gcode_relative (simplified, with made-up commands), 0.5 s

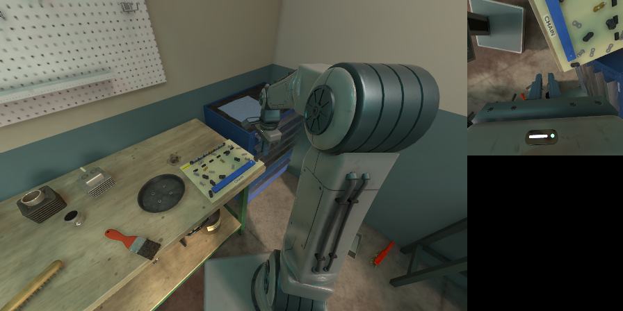R 487 -37 185, 0 0 -100, 96 26 0, 11. Base. Camera 5 141 643, 71 -8 -70, -11 -99 0

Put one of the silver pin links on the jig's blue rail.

G91 G1 X70.9 Y57.8 Z-27.7 A0.3 B0.0 C-29.4 S11.2
